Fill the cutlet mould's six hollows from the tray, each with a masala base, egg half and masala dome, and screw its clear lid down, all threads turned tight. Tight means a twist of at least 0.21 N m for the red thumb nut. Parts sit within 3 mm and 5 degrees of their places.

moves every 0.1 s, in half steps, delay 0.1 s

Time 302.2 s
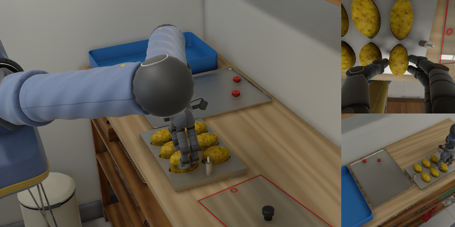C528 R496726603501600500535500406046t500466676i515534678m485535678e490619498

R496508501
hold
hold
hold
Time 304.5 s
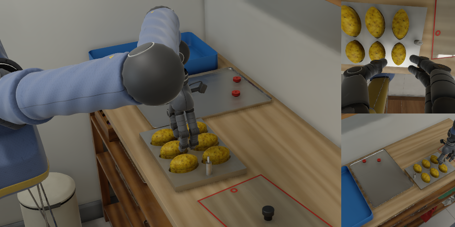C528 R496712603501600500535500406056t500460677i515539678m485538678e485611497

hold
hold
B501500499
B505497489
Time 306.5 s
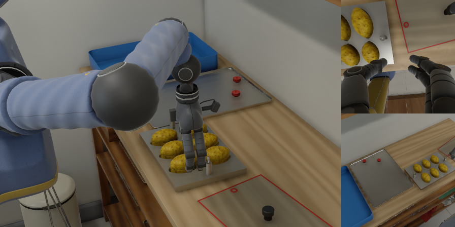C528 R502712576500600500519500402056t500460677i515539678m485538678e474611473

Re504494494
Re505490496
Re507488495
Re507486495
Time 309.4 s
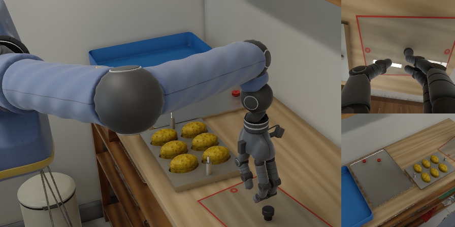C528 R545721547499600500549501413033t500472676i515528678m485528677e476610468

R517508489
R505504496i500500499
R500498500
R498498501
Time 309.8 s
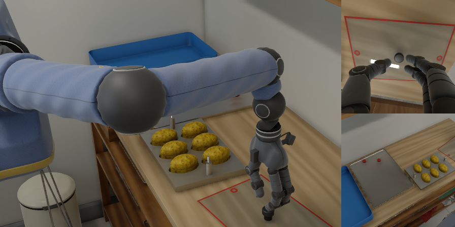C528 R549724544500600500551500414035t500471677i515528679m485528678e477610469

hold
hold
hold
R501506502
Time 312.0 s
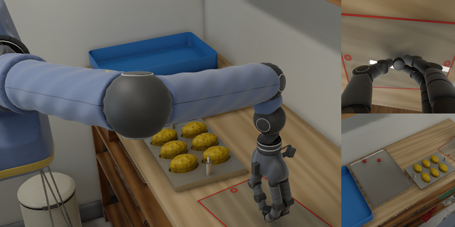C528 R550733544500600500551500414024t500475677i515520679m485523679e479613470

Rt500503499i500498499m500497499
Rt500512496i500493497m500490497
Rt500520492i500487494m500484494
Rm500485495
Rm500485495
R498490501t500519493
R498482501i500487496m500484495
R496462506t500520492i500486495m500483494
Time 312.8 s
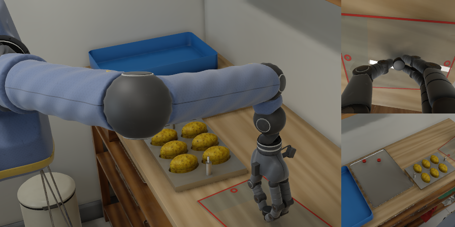C528 R550733544500600500551500414019t500478676i515518677m485522678e479613470

R494440511t500522491i500484494m500481493
R488422518500500500500t500524490i500482493m500479492
R482416526
R477422539
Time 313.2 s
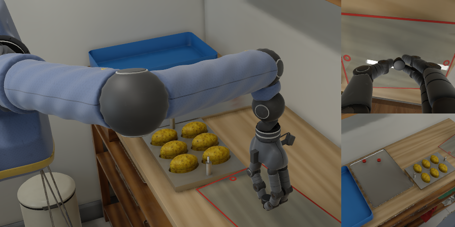C528 R548720547500600500551500414019t500479676i515518678m485522679e477609469

R469440553501502502500
R462460567501504502500e516474524
R456478573498506501500e523474530
R454488579500506500500e526478533
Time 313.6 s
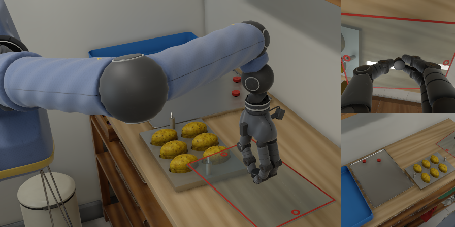C528 R542710559500600500549500413019t500479676i515518678m485522679e480603474

R454494579e527482535
R455496576501504502500e530486538
R453496577501506502500e531486539
R456496578e529482540
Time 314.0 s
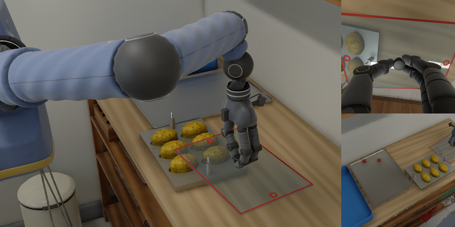C528 R532709575500600499546499411019t500479676i515518678m485522679e487598483

R454496579502504499500e528480545
R456494578502506499500e529482547
R456494578503506501500e530484548
R455494576501504502500
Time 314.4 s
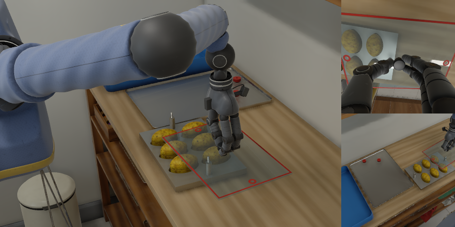C528 R522709592501600499542499409019t500479676i515518678m485522679e494593495

R455496576501504502500
R453496577503504501500
R453494577502506499500e529486562
R455494576e528482566
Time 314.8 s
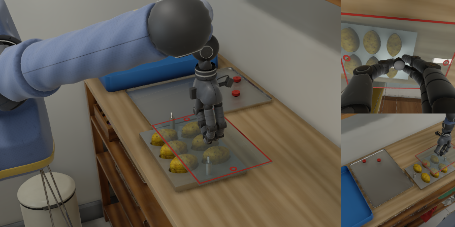C528 R513710609500600500539500408019t500479676i515518678m485522679e501589510

R455494576501504502500e527484569
R458496568501504502500e524490559
R468496554503504501500e516496545
R478494537
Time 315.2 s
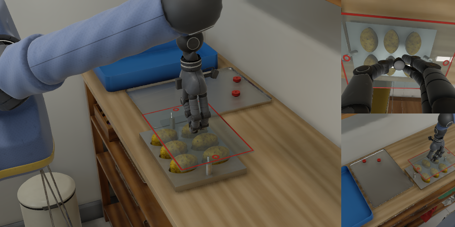C528 R504710624500600499536499407019t500479676i515518678m485522679e506585525

R487494520
R493494509500500500500
R495494504
hold
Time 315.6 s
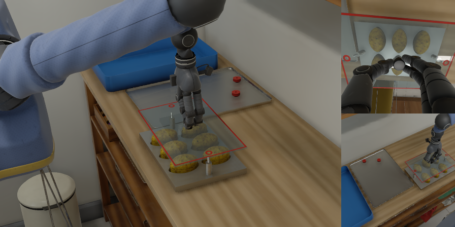C528 R502710628500600500535500406019t500479676i515518678m485522679e507584527

hold
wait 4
R496496501
hold
hold
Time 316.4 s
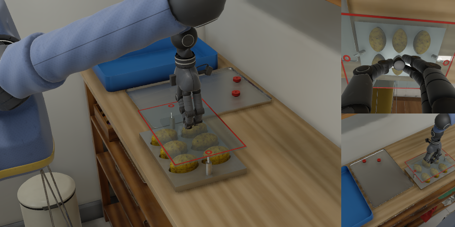C528 R502710628500600500535500407019t500479676i515518678m485522679e507585527

hold
R497500497500502500500
R495506498
R495510498t500523490m500478491
R496510501
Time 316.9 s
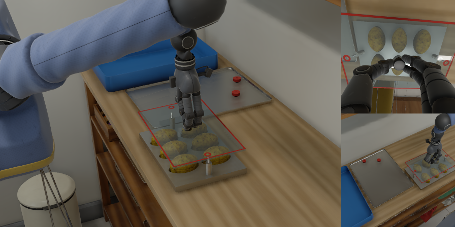C528 R501711627500600500535500406019t500479676i515518678m485522679e508585527

R498510501
R498510501
R496510501
R496510501
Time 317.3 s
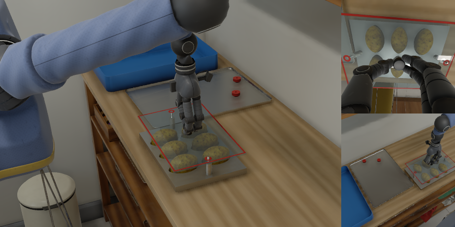C528 R501715627500600500535500406019t500479676i515518678m485522679e509588528

R498510501
R498510501
hold
hold
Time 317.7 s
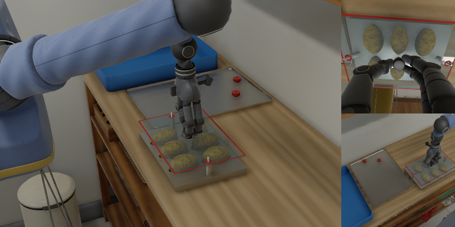C528 R501718627500600500535500406019t500478677i515518678m485521678e510590528

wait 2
R496498501t500512495i500491497m500489496
Rt500501500i500499500m500499500
Rt500498500i500501500m500501500
Rt500498500i500503500m500503500
R498500501t500497500i500504500m500504500
Rt500494500i500509500m500506500
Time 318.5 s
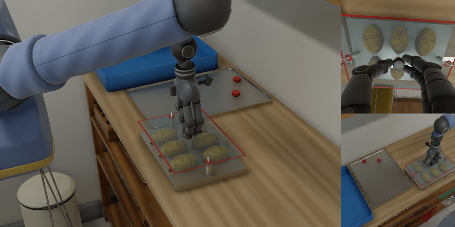C528 R501718627500600500535500406025t500475677i515520678m485524678e510590528

Rt500494500i500509500
Rt500497500i500506500m500502500
Ri500502500
hold
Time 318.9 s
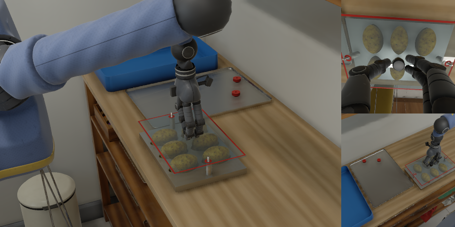C528 R501718627500600500535500406036t500470677i515528678m485528679e510590528

R496492501
R496482501e493488494
R499466503
R500448506
R506450519
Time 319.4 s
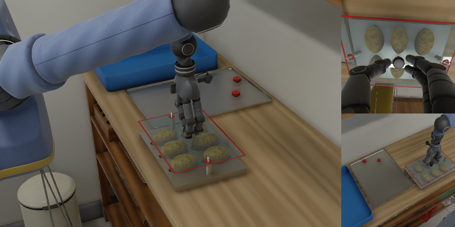C528 R501713627500600500535500406035t500470677i515528678m485528679e508586527

R515466537500498500500
R525486559
R536498580500496500500e519494576
R541502593
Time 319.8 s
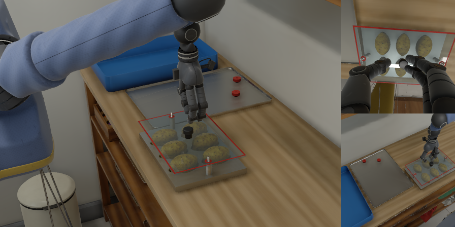C528 R506708637500600500536500407035t500470677i515528678m485528679e510583539

R544502599499496498500
R544502599501496497500
R544502599501496497500
R545502598501496497500e513508592
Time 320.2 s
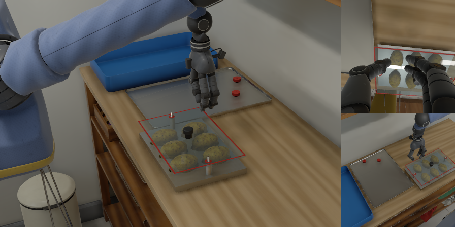C528 R516709659499600500539500408035t500470677i515528678m485528679e514584560

R545504598502496499500e508508591
R545508598502496499500
R545512598501496497500
R545516598
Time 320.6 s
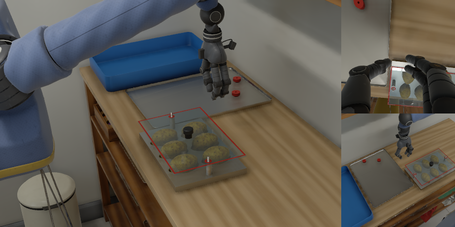C528 R526710680499600499542500409035t500470677i515528678m485528679e516586582

R543522597501496497500
R543526597
R544530594501496497500
R543528593501496497500
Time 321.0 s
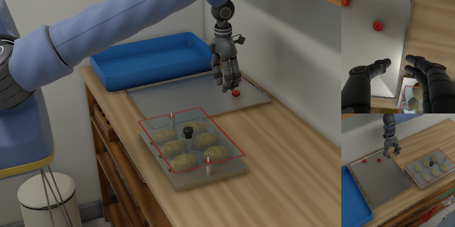C528 R536716702499600499544500410035t500470677i515528678m485528679e515593604

R539528588501496497500
R533528573
R524528555
R516520535
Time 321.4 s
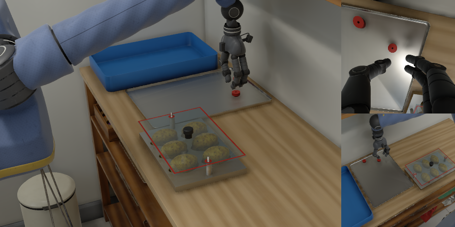C528 R544723719499600499546500411035t500470677i515528678m485528679e512600622

R506512515
R501504504
hold
R498500501
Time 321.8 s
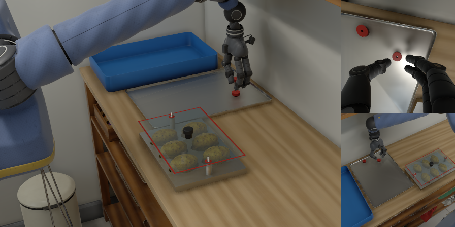C528 R546726723500600500546500411035t500470677i515528678m485528679e512602624

hold
hold
hold
R499502503502498499500
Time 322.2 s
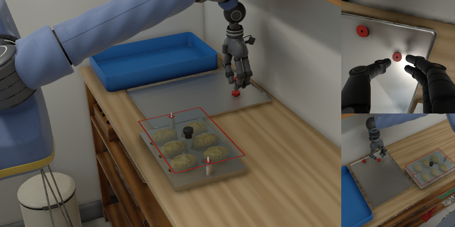C528 R546726723500600500546500411035t500470677i515528678m485528679e512602624

R500510506
R499524509
R499532509
R498530507
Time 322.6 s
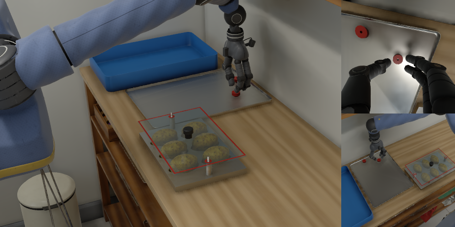C528 R547731724500600500547500412035t500470677i515528678m485528679e512606626

R497522503
R496516501
R496512500
hold
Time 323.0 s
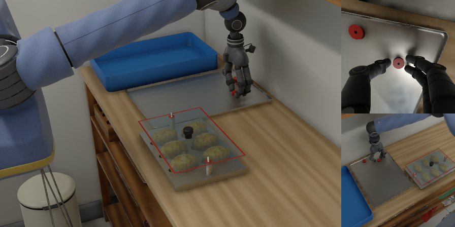C528 R547735724500600500547500412035t500470677i515528678m485528679e513609626

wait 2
Rt500505500i500496500m500495500
Rt500506500i500495500m500494500
Rt500506499
Rt500506500i500495500m500494500
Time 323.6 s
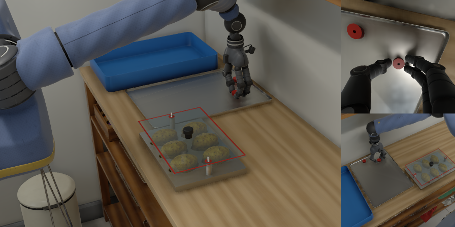C528 R547736724500600500547500412027t500475677i515525678m485524678e513609626

Rt500501499i500495500m500499499
Ri500495500
Rt500507498i500496499m500494498
Rt500515495i500493497m500489497
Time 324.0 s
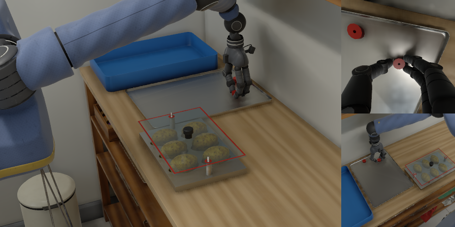C528 R547736724500600500547500412025t500475677i515521678m485523678e513609626

R498496501i500493497
R498488501i500492497
R498474501i500491497m500489497
R496454495
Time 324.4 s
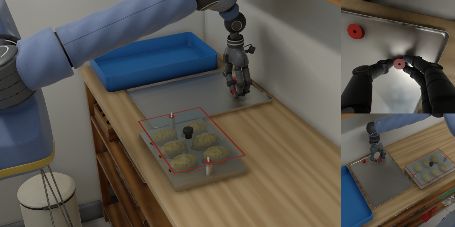C528 R547735724500600501547500412022t500478676i515522678m485523678e513608626

R493438488e492460490
R489438466498498501500
R483448442498496501500
R479462420500494500500t500513495m500488496
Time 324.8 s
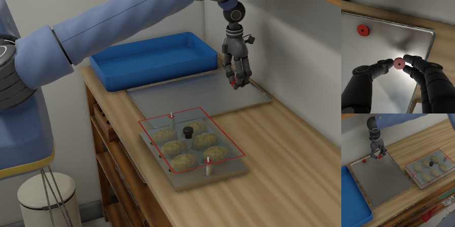C528 R545722719500600500548500412022t500478676i515522678m485523678e512597618

R474472403500492500500t500515494i500489496m500487495
R471476395498492501500t500516494i500488496m500485495
R472474397498492501500t500517493i500487495
R470474398499492503500
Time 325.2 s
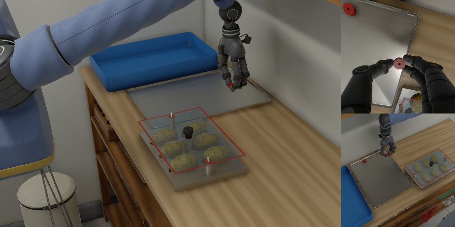C528 R540716698501600500553500415022t500478676i515521678m485522678e515589595

R470474398499490503500
R469478396499490503500
R471478395498492501500e493478402
R471482395498492501500e490480403
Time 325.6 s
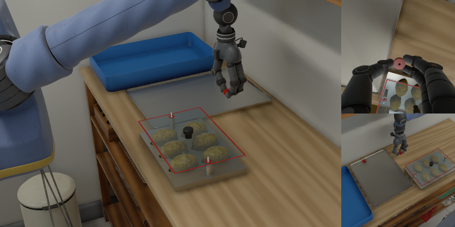C528 R534712675501600501558500419021t500478676i515521678m485523678e515583571

R471486395498492501500e488488404
R471494393499492503500e487496402
R471496395499492503500
R471496395498490501500
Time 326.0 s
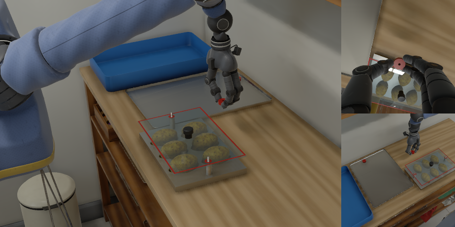C528 R529710654501600501563500422021t500478676i515521678m485523678e512581554

R471496395498490501500
R469498394498492501500e472504401
R469498396498492501500
R469496396498490501500
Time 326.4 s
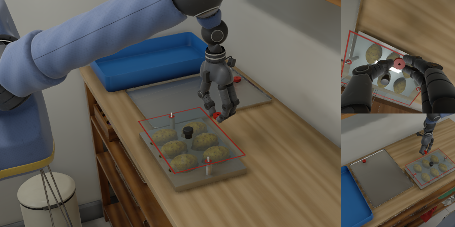C528 R522710628501600501569500427021t500478676i515521678m485523678e505581525

R471496395498492501500
R471496395498492501500e454518400
R474496401498492501500e451518403
R476496413496492501500e456520416
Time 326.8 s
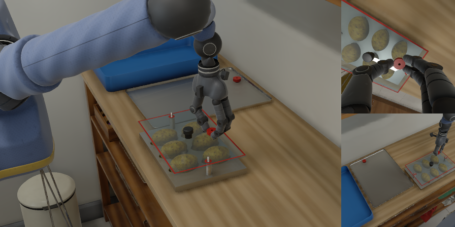C528 R517709605501600501573500432021t500478676i515521678m485523678e495585502

R480498428496494501500e463524429
R486502454e477522453
R490504474498498501500e487514473
R494504491t500515495i500489497m500487496
